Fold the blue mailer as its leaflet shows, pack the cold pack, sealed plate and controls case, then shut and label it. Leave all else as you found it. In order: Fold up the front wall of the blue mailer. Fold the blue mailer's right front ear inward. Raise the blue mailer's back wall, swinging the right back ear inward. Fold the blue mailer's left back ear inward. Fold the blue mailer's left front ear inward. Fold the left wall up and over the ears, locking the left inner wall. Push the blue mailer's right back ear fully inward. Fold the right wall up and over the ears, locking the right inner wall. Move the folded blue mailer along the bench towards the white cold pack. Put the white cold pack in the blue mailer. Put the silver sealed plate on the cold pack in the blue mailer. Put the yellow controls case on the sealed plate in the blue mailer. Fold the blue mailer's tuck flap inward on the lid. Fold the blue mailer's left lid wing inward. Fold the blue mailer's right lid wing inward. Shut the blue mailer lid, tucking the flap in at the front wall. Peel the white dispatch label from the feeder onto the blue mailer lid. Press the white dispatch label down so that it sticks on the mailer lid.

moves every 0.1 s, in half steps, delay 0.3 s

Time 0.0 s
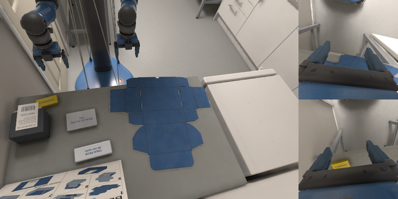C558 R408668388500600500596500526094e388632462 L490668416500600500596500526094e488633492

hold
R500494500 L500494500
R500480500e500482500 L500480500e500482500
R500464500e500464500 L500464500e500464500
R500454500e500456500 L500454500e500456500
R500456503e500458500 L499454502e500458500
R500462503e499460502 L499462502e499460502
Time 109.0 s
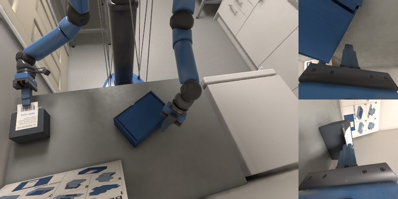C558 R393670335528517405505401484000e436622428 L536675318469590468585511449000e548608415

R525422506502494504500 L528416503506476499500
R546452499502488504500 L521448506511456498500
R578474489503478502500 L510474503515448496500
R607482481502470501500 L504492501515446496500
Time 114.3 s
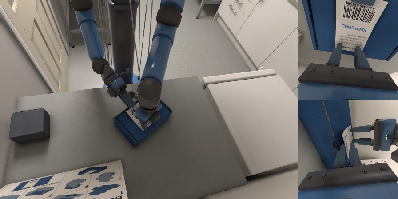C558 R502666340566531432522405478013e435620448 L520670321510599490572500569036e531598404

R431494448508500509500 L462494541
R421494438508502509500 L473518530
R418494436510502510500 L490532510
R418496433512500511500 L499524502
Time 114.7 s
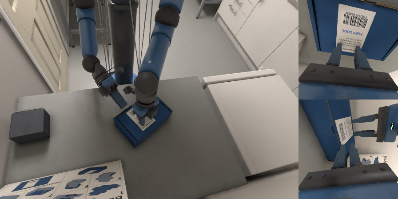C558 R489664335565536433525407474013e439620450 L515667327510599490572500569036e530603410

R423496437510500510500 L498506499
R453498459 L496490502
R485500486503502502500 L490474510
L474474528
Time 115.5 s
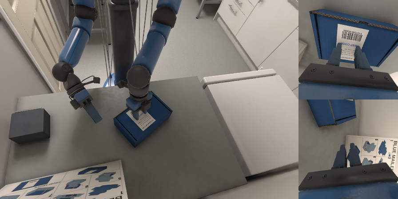C558 R470663319561547437532412466013e442622435 L509667332510599490572500569036e529605413

hold
hold
R500500497
R497498498500500500540 L501502498
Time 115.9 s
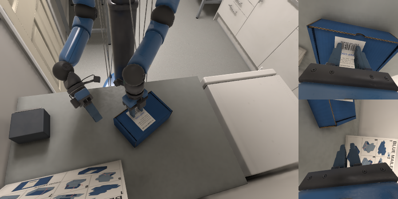C558 R470662320561547436532412466013e442622435 L507671335510599490572500569036e528607416

R489490494500500500540 L503474500
R480482493500500500540 L508442503497502500534
R476478492500498500540 L522436517490502500500
R476478495500500500540 L539450534484502501500
R488484499500500500529 L557460551476504502500
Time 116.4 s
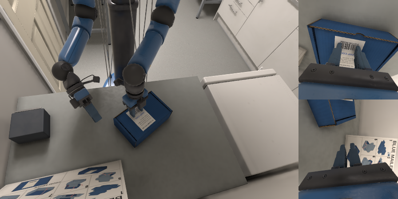C558 R468661319561547436532412466020e442622435 L507667335509599490572500569036e528608417

L570462560470506503500
L576462565469506502500
R500500500 L571464561470506503500
L544478538482504501500
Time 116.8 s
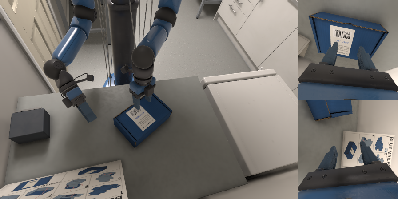C558 R464658318562547437532412466070e442622433 L516656343508597475574511566068e536617436

L516494512
L501500498
hold
hold
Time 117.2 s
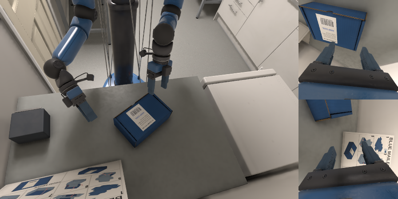C558 R465657318562547437533412466070e442622433 L528650354505591459576523561070e542621451

hold
R502496504
R504496505 L503500502
hold
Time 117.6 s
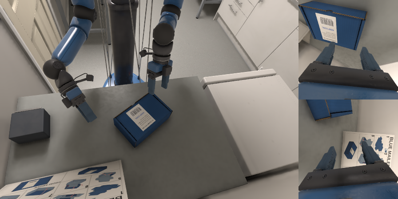C558 R464658317562547437532412466070e442622433 L528650353505591459576523561070e542621452

hold
hold
hold
hold
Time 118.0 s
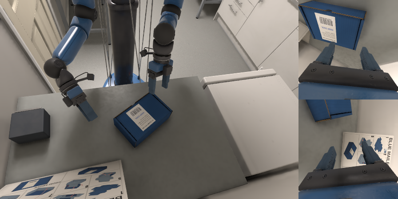C558 R465657318561547437533412466070e442622434 L529650354505591459576523561070e542621452

hold
hold
hold
hold
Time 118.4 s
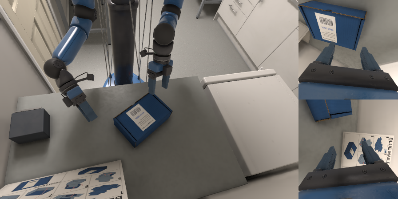C558 R465657318562547437532412466070e442622434 L529650354505591459576523561070e542621452

hold
hold
hold
hold
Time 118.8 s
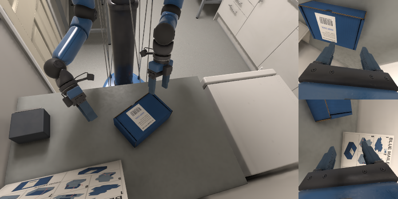C558 R465657318562547437532412466070e442622434 L529650354505591459576523561070e542621452

hold
hold
hold
hold
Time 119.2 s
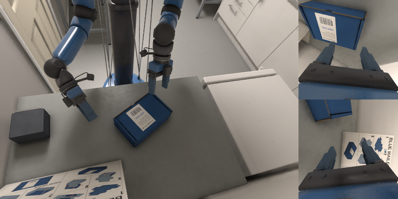C558 R465657318562547437532412466070e442622434 L529650354505591459576523561070e542621452

done
